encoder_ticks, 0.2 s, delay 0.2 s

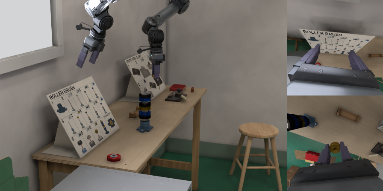R joints 32 46 -85 113 -63 -49 -72, 227 -187 244, 0 0 -100, 56 -83 0, 33. L joints 36 68 -69 125 -47 -46 -64, 397 280 382, 43 -4 -90, -9 -100 0, 92. Torso joints 763. Base. Camera -468 1934 709, 33 -91 -25, -94 -34 0
2417,2575,1075,3332,1332,1487,1234,33,2461,2827,1264,3468,1513,1522,1316,92,763,0,0,2048

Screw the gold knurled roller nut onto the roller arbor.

2486,2362,999,3261,1205,1468,1322,0,2460,2827,1264,3466,1517,1523,1313,92,764,0,0,2048
